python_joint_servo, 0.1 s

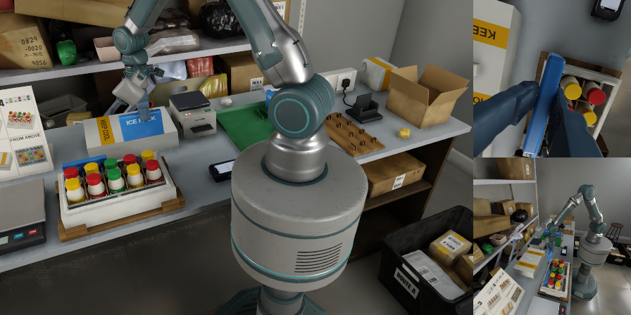R joints -45 31 108 0 42 -52, 394 364 229, -1 -2 -100, -99 -13 1, 19. Torso joints 241. Base. Camera -651 340 790, 79 -21 -58, -25 -97 1
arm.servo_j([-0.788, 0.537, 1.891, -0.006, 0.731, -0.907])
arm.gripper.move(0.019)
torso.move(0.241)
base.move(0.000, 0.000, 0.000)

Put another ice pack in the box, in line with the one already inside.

arm.servo_j([-0.855, 0.571, 1.849, 0.012, 0.742, -0.892])
arm.gripper.move(0.010)
